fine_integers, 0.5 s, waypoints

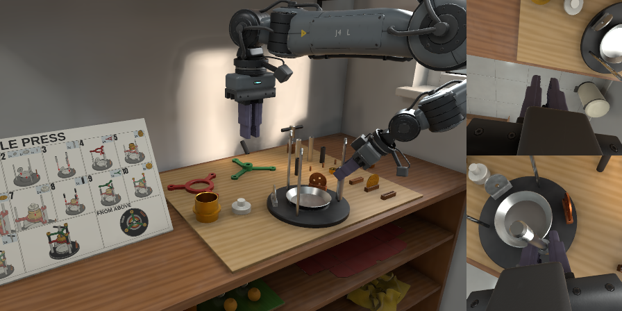R 216 5 110, 58 33 -75, 50 -87 0, 16. L 210 311 281, 0 1 -100, 0 -100 -1, 13. Base. Camera -401 715 505, 80 -48 -36, -51 -86 -1
21625,510,10987,-26783,-7153,-10212,1628,20996,31062,28094,-31337,44,12,1261,0,0,0

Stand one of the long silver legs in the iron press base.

21538,496,9945,-26846,-7182,-10194,3621,20993,31040,28089,-31346,44,17,1261,1,23,0
